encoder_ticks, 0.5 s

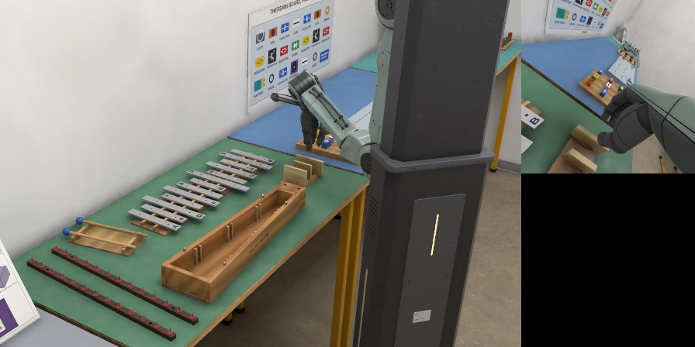R joints -21 -3 116 -35 -95 58, 508 41 109, 2 -2 -100, 69 -73 3, 23, tips 20 35 149, 31 77 150, 8 77 150, -14 48 80. Torso joints 706. Base. Camera -1387 787 994, 86 -26 -44, -28 -96 3
1814,2019,3371,1646,965,2707,23,20,35,149,31,77,150,8,77,150,-14,48,80,706,0,0,2048

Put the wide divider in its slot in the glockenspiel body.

1797,2014,3328,1638,978,2768,23,20,35,149,30,78,150,8,77,150,-14,48,80,706,0,0,2048
